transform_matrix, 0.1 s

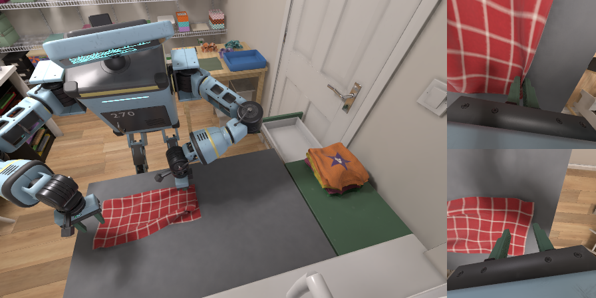R 526 -157 855, 1 0 -100, 33 -94 0, 47. L 389 159 780, -9 0 -100, -100 1 9, 8. Base. Camera 917 217 1553, -67 15 -73, 22 98 0
right matrix: 0.943 0.333 0.009 0.526 0.333 -0.943 0.000 -0.157 0.009 0.003 -1.000 0.855; gripper: 0.047
left matrix: -0.007 -0.996 -0.086 0.389 -1.000 0.007 -0.002 0.159 0.003 0.086 -0.996 0.780; gripper: 0.008
base: 0.000 0.000 0.000

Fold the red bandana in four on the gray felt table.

left matrix: -0.007 -0.996 -0.087 0.389 -1.000 0.007 -0.002 0.159 0.003 0.087 -0.996 0.780; gripper: 0.003
